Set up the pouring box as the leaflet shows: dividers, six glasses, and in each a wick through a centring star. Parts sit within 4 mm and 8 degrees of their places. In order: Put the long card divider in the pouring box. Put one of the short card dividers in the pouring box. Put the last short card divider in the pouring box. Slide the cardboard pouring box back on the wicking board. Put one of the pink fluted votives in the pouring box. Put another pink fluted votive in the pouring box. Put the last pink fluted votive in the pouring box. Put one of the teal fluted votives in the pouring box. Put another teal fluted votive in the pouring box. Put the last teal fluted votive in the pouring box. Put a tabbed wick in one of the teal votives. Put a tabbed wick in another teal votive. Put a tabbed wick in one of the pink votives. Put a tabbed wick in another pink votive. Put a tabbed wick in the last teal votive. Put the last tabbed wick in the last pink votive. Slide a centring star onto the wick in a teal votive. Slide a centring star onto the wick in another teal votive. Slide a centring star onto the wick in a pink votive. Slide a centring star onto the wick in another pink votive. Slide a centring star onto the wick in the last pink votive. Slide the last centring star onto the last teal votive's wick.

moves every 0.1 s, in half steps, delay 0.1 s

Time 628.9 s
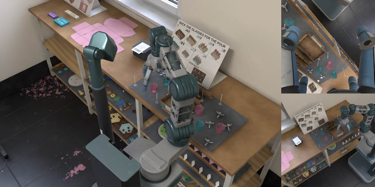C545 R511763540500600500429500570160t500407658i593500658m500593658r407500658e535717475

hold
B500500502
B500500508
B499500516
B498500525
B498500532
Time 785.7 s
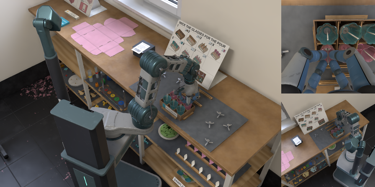C545 R555821558501600505509495600014t500484658i516500658m500517658r483500658e505719516

R502454500
R513468492500496500500
R534486481498490500500
R559500463498484500500
R585510449498476500500
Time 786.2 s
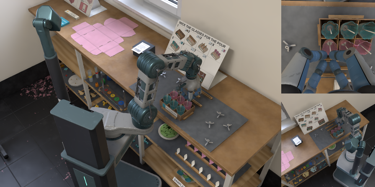C545 R559813555501600504504496600013t500484658i516500658m500516658r484500658e506719514

R602518436498472498500
R607530434498470498500
R609542433496468499500
R609550433496468499500
R607550434498470498500
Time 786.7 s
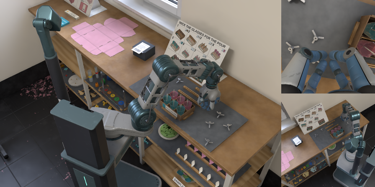C545 R586820538499600502477498597013t500484658i516500658m500516658r484500658e526729514

R602546436498470498500
R585536447497476496500
R560524465497484496500
R534512483500490498500
R514504496
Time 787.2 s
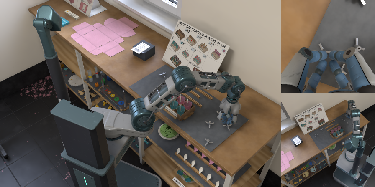C545 R607830524499600500457499590013t500484658i516500658m500516658r484500658e541741511

hold
hold
R500500500
hold
hold
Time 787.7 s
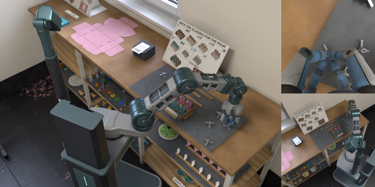C545 R608830524500600500456499590013t500484658i516500658m500516658r484500658e541741511

R500506500t500496500i504500500m500504500r496500500
R500516502
R500526502
R500532500
R500528500t500499500
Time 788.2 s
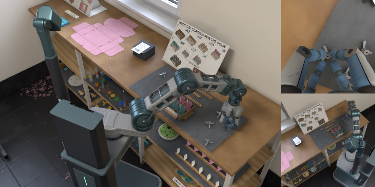C545 R608835524499600500456499590021t500480658i520500658m500520658r480500658e542743512

R500518500500500498500
R500508500
hold
hold
hold
hold
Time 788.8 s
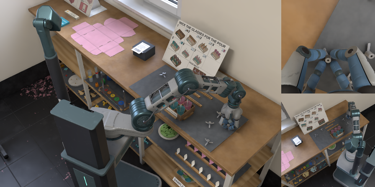C545 R608837524500600500456500590022t500479658i520500658m500520658r480500658e543743512

Rt500505500i494500500m500494500r506500500
hold
Rt500506500i494500500m500494500r506500500
Rt500506500i494500500m500494500r506500500
Rt500502499i498500499m500498499r502500499
Rt500504497i493500496m500493496r508500496
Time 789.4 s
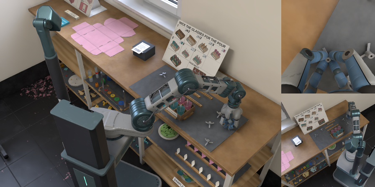C545 R608837524500600500456500590010t500485659i515500659m500515659r485500659e543743512

Rt500507495i487500492m500487492r513500492
Rt500510495i484500491m500484491r516500491
R500498500
R500494500
R498486500e497500492
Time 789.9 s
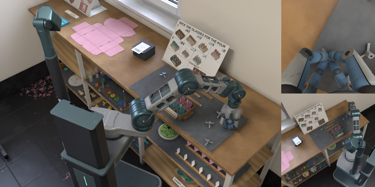C545 R608837524500600500456500590008t500486657i513500657m500513657r486500657e543743512

R498476500
R485466506
R462458520500498500500
R432452532500496500500
R403450543500496502500
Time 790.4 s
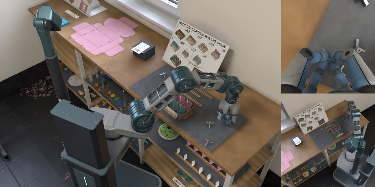C545 R600828528501600500455500589008t500486657i513500657m500513657r486500657e535736511

R385450553498494502500
R379450558498494502500
R377452559500494502500
R377452557500494502500
R377456557500494502500
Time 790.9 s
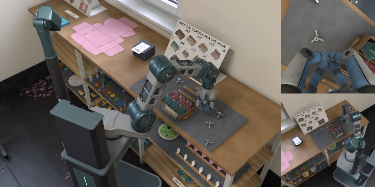C545 R570815543501600500451501587008t500486657i513500657m500513657r486500657e510721511

R379464558500494502500
R381474556499494504500
R383484556499494504500e451492483
R402492547
R430496531500496502500
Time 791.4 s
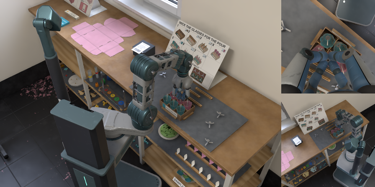C545 R540809557501600500447501585008t500486657i513500657m500513657r486500657e494717507

R461498520
hold
hold
R500500500
R500500500500500502500
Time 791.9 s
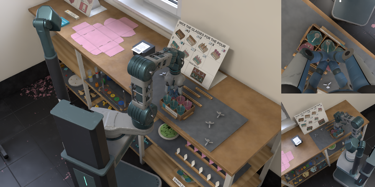C545 R535809559500600500446500584008t500486657i513500657m500513657r486500657e493717507

hold
hold
R500502500500508500500
R500504500500516500500
R500510498500522500500
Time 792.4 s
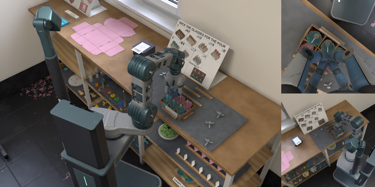C545 R535809559500600500451500587008t500486657i513500657m500513657r486500657e493717507

R500516498500524500500
R500530498500518500500
R502542500
R500548500500502500500
R500546502
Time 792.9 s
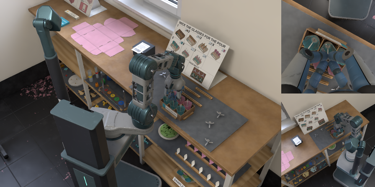C545 R535818559499600500462500592008t500486657i513500657m500513657r486500657e495717510

R500538502
R500526500
R500512500
hold
hold
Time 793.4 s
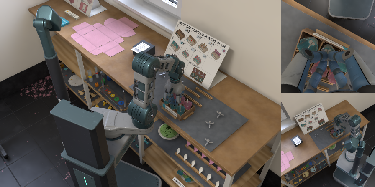C545 R535824559500600500462500592008t500486657i513500657m500513657r487500657e497718513

Rt500504498i492500496m500492496r508500496
R500502500t500500499i500500499m500499500r501500500
Rt500498500i502500500m500502500r498500500
R500496500t500496500i504500500m500504500r496500500
R500478500t500495500i506500500m500506499r494500499
R500458498r494500500
R505446491500504500500i503500500m500503500r497500500
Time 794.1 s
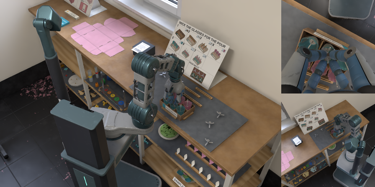C545 R535819559500600500462500592019t500481657i520500657m500519657r481500657e496717511

R513446480500508500500
R533464453500516500500
R553488423498524500500
R567504403498530500500
R573512394500532500500
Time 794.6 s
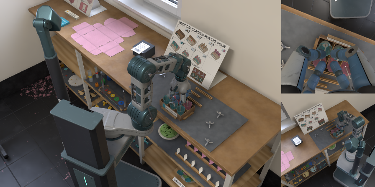C545 R545812544500600500478500598021t500480657i521500657m500520657r480500657e494717504

R575524390500534500500
R577538390500536498500
R575550392500536498500
R575554392500534498500e563516476
R573552394498534498500e567522472
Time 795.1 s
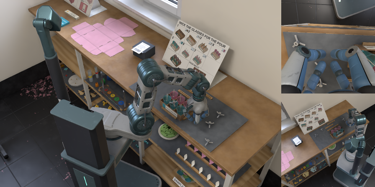C545 R565822515499600500509500600021t500480657i521500658m500520657r480500657e506720499

R567546403498532498500
R552532428500524498500
R533520453500514498500
R515510478500508498500
hold
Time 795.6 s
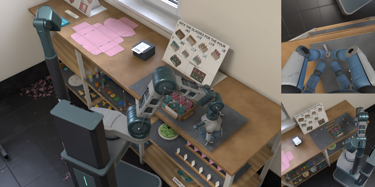C545 R576830498499600500528500596021t500480657i521500658m500520657r480500657e517724493

hold
hold
R501508504
R501516508
R499526506
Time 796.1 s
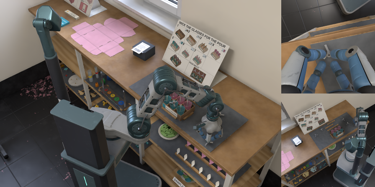C545 R576832499500600500528500596021t500480657i521500658m500520657r480500657e518725494

R500532502
R500528500
R500518500
R498508500
hold
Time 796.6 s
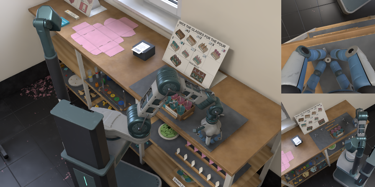C545 R576837499500600500528500596021t500480657i521500658m500520657r480500657e521726494

hold
Rt500504500i495500500m500495500r505500500
R500500500
Rt500504500i495500500m500495500r505500500
Rt500504500i495500500m500495500r505500500
Rt500504500i495500500m500495500r505500500
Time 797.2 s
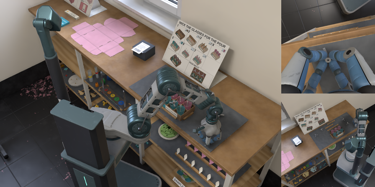C545 R576838499500600500528500596011t500485657i515500658m500515658r485500658e521726494

Rt500500501i499500500m500499500r501500500
Rt500503498i494500496m500494496r507500496
Rt500507496i488500493m500488493r512500493
R500498500t500509494i484500491m500485491r516500491
R500492500i485500492m500486492r515500492
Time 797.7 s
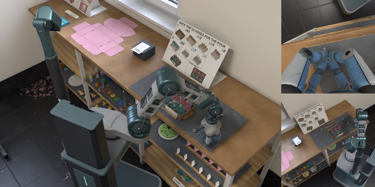C545 R576837499500600500528500596008t500486657i514500657m500513657r487500657e520726494

R498480502t500508496
R495464509500496500500
R485448520500490500500
R469436549500476500500
R451432578500462500500
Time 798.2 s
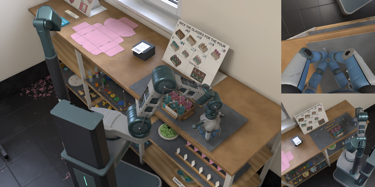C545 R573827504500600500520500598008t500486656i513500657m500513657r487500657e513722496

R436432598498452500500
R429434608498446500500
R427440610500444502500
R428452612500444502500
R429470608500446502500
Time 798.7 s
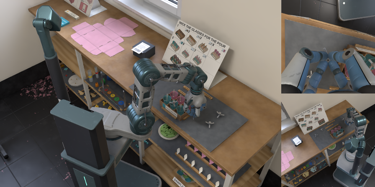C545 R555811531501600500474501596008t500486656i513500657m500513657r487500657e495717501

R434486601500450502500e488498514
R449496576500462502500
R467498547500474502500
R483500525
R495500509500496502500
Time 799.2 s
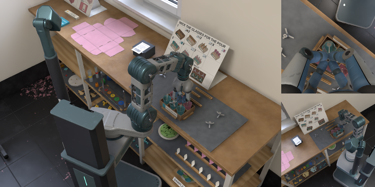C545 R544809549501600499446501584008t500486656i513500657m500513657r487500657e494717504

hold
hold
hold
R500512502
R500524502500498500500
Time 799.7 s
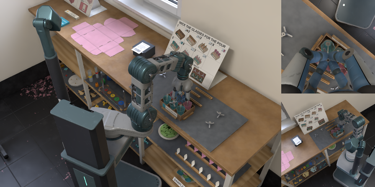C545 R544809549500600500446501584008t500486656i513500657m500513657r487500657e494717504

R500540502
R500550502
R500552500
R502544498
R500530498
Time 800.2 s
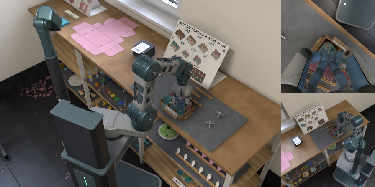C545 R544821549500600499445501584008t500486656i513500657m500513657r487500657e499718509

R500518500
hold
R500502500
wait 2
R500502500t500504498i493500496m500493497r508500496
Rt500500499i500500499m500499500r501500500
Rt500498500i502500500m500502500r498500500
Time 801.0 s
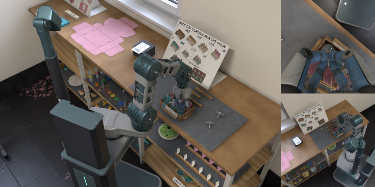C545 R544824549500600500445501584010t500485656i515500657m500514657r486500658e500718509

R500498500t500496500i504500500m500504500r496500500
R500480500t500496500m500504499r496500499
R500458500i503500500r497500500
R504446497i503500500m500503500r497500500
R513450494500504500500t500499501r497500500
R542478482500512500500t500499501m500502501r498500500
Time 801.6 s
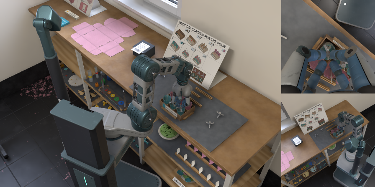C545 R545815549501600500445501584019t500481656i519500657m500519657r481500657e496717506

R572508467500520500500
R600536453500528500500
R615552445500534500500
R619562444500534500500
R613562447500532498500
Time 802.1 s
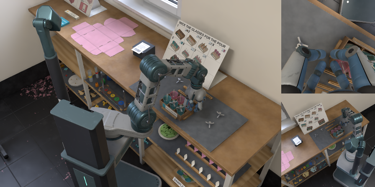C545 R567821538499600500466500594021t500480657i520500657m500520657r480500657e514722510

R587548459500524498500
R554530472500516498500e543528492
R527512488501508496500e517514491
hold
R500500502500500498500
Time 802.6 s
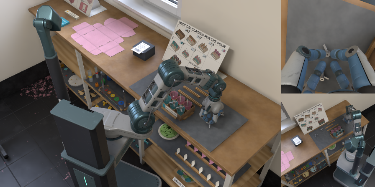C545 R584830529500600500481500598021t500480657i520500657m500520657r480500657e525728510

hold
hold
R500506500
R500516502500502500500
R500528502
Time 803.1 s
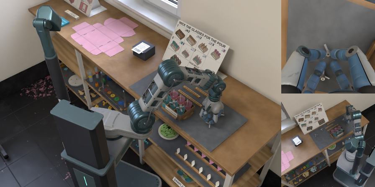C545 R584831530500600500481500598021t500480657i520500657m500520657r480500657e525729510

R500532500
R498526500
R498518500
hold
R500504500
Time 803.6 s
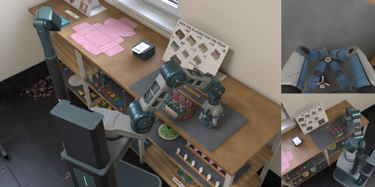C545 R583837530500600500482500598021t500480657i520500657m500520657r480500657e528730511

hold
hold
hold
R500498500t500505500i496500500m500495500r504500500
hold
Rt500505500i496500500m500495500r504500500
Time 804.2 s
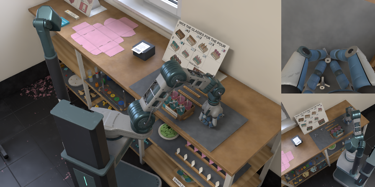C545 R583837530500600500482500598014t500484657i518500657m500517658r482500657e528730511

Rt500505500i496500500m500495500r505500500
Rt500503500i496500500m500497500
Rt500499500i496500501m500500499r499500500
Rt500503499i498500499m500496498r503500499
Rt500507497i493500496m500490495r509500496
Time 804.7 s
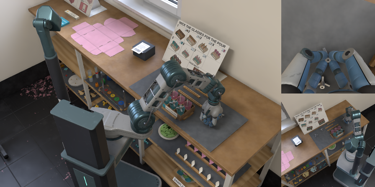C545 R583837530500600500482500598011t500485658i514500658m500516658r484500658e528730511

Rt500509496i490500494m500487494r513500494
hold
R500494500
R500484500t500508496
R495466505500498500500
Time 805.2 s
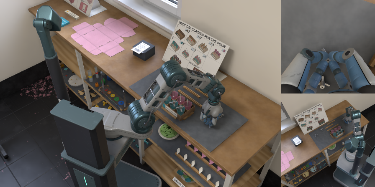C545 R584836530500600500482500598008t500487658i513500657m500514657r486500657e527730511

R484446515500494500500
R466432531500486500500i490500494m500487494r512500494
R447426550500480500500t500509495i489500493r513500493
R431424567500474500500t500510495i488500493m500485492r514500492
R420426576498470500500i487500493m500484492r515500492
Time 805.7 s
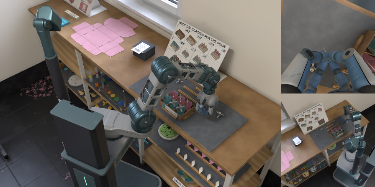C545 R573819540501600500468500595008t500487657i513500656m500514658r486500657e514722512

R418438577498468502500t500510495
R422458574500470502500
R438476560500476502500
R456490541500484502500
R475498522500490502500
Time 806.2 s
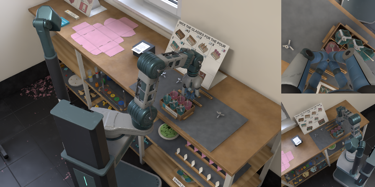C545 R556809557501600500447501585007t500487657i513500656m500514658r486500657e502719514

R491500509
hold
hold
hold
R500502500500508500500
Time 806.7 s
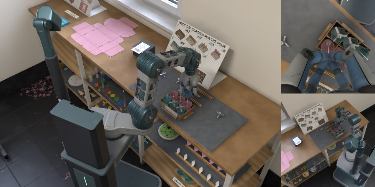C545 R555809558500600500446500584007t500487657i513500656m500514658r486500657e502719514

R500506500500516500500
R500514502500520500500
R500524502500518500500
R500536500500512500500e515504504
R500544500e517506506
